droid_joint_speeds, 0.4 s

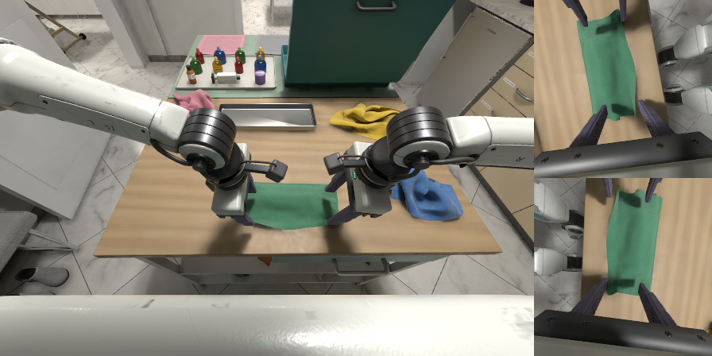R joints 89 54 -99 132 -104 75 -6, 366 -160 877, 14 12 -98, 99 -7 14, 72. L joints 103 25 -112 123 -99 64 6, 363 42 876, 14 -12 -98, -99 5 -15, 72. Torso joints 351. Base. Head 0 55. Camera 142 0 1309, 57 0 -82, 0 -100 0

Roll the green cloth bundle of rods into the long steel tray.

[-0.14, -0.13, 0.16, -0.52, 0.48, -0.32, -0.54, 0.24, -0.24, 0.10, 0.18, -0.48, 0.38, -0.29, -0.67, 0.24, 0.000, 0.000, 0.000, 0.000, 0.00, 0.00]
